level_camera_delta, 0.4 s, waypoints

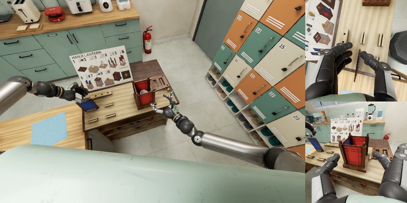R 40 633 398, -60 14 79, 80 -1 60, 85, tips 0 -52 145, 23 100 131, 0 50 147, -23 100 131. L -441 655 445, 42 82 38, 41 20 -89, 20, tips 0 20 145, 23 -18 146, 0 -17 147, -23 -18 147. Base. Head 6 58. Camera 850, 0 85 52, 100 0 0

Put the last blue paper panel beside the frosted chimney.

R500500500500500500501t500499500i500502498m500500500r500502498 L451512474495505490501t500500500i500500500m500500499r500500500 B500500500
